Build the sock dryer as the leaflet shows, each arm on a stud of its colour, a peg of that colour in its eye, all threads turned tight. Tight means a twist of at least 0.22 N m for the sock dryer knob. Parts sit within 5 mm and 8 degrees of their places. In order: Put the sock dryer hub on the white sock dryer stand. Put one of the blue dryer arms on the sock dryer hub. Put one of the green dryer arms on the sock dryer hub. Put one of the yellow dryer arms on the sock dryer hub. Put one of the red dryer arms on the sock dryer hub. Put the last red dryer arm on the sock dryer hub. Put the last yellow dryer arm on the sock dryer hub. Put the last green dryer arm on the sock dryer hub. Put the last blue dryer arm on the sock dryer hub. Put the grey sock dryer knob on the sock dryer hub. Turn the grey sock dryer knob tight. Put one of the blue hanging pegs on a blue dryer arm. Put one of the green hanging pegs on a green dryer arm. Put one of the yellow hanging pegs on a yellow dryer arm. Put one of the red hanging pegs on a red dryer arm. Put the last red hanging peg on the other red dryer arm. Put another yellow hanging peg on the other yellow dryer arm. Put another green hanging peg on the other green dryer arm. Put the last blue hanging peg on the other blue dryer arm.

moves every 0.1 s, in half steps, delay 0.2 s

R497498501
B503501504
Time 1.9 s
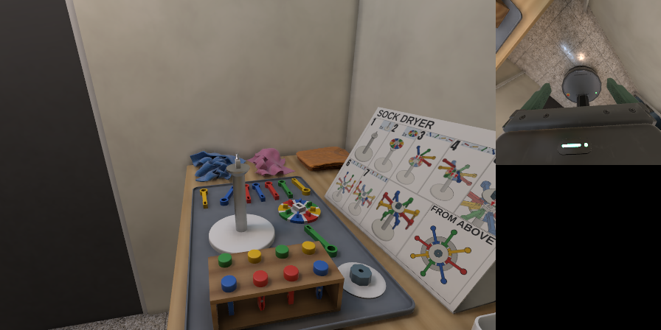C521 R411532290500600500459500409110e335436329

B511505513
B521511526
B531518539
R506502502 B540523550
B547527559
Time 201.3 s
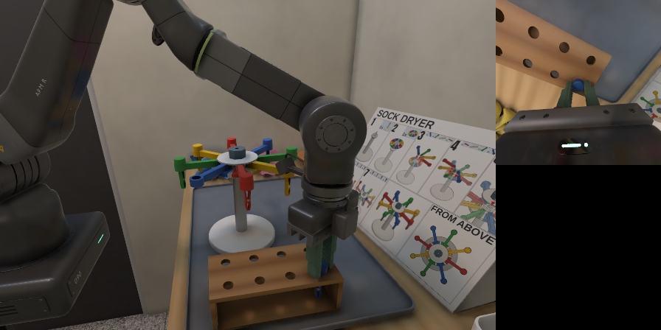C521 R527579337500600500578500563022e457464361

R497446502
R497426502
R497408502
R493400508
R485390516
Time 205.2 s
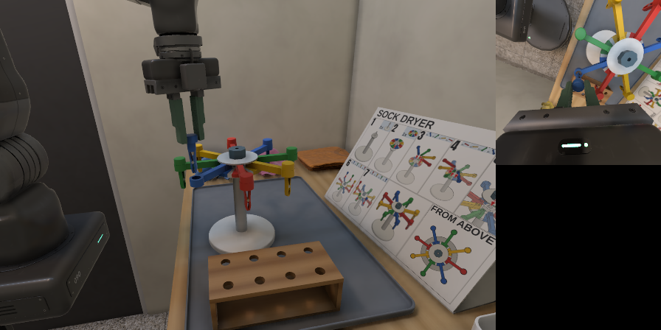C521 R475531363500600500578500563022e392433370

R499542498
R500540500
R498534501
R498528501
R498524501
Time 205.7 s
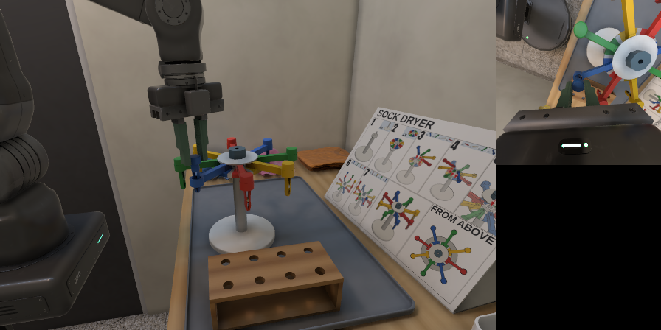C521 R476541362500600500578500563022e397434371

R500520500
R500518500
R500512500
hold
R500500500
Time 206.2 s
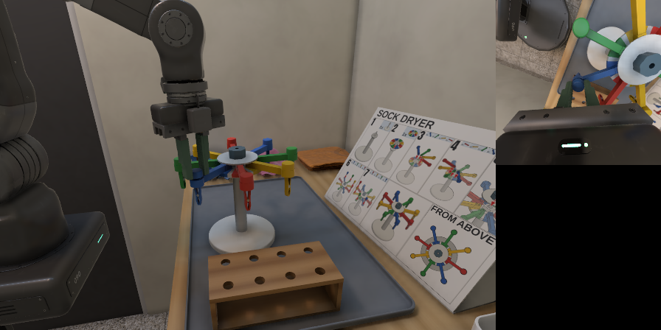C521 R476547362500600500578500563022e401434371

R500498500
hold
R500498500
hold
hold
R500498500500500500516
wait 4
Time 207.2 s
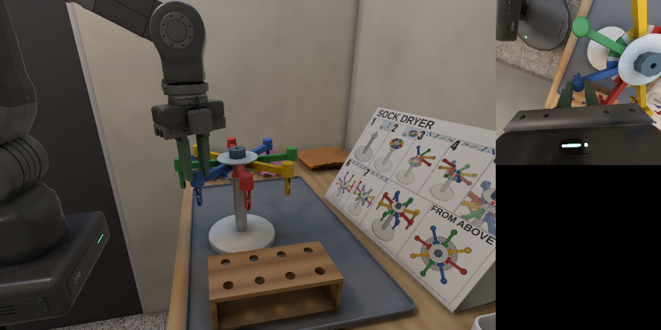C521 R476547362500600500577500563022e401434371

hold
R497492500
R497480500
R501456504
R507430512
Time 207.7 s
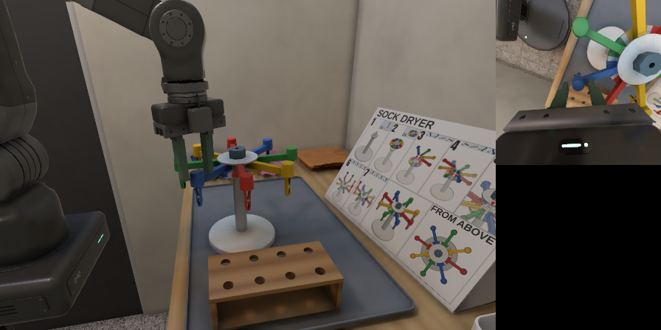C521 R476546362500600500578500563038e401434371

R516408525500500500540
R527394540500500500540
R537388552500498500540
R542388556500500500540
R546400558500500500540
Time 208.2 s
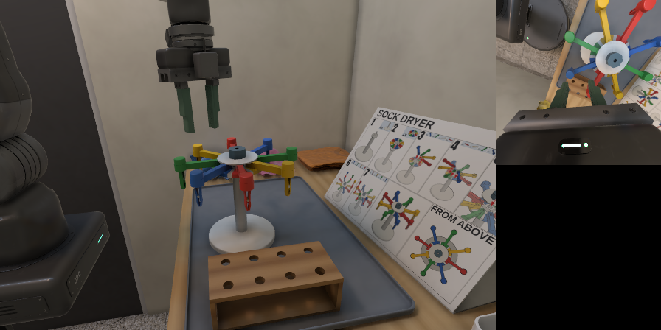C521 R480524369500600500577500563038e394433371

R548418557500500500540
R543444550501500502532
R536474538
R525500524
R511518512
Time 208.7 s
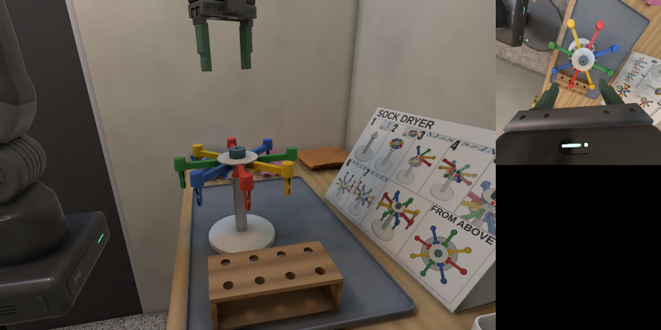C521 R492502383500600500577500563088e399434374

R502520503
hold
hold
hold
hold
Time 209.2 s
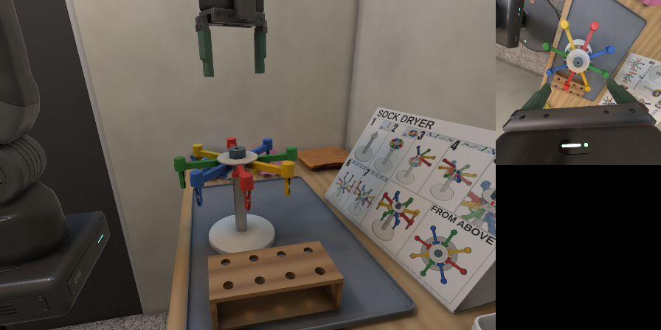C521 R495505385500600500577500563110e404435376

hold
R497498500
hold
hold
R497500500
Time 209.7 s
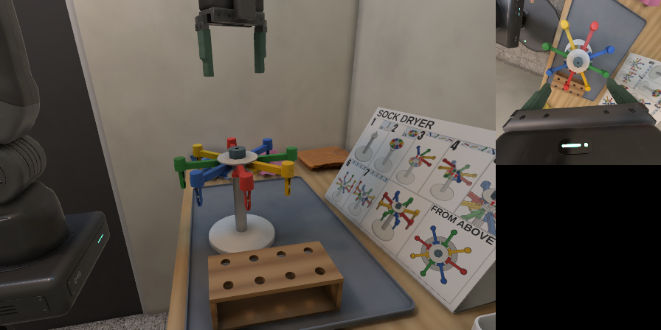C521 R495505385500600500577500563110e404435376

hold
hold
hold
hold
hold
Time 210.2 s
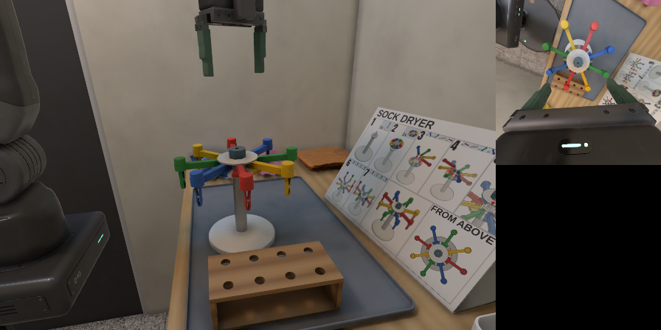C521 R495505385500600500577500563110e403435376

done
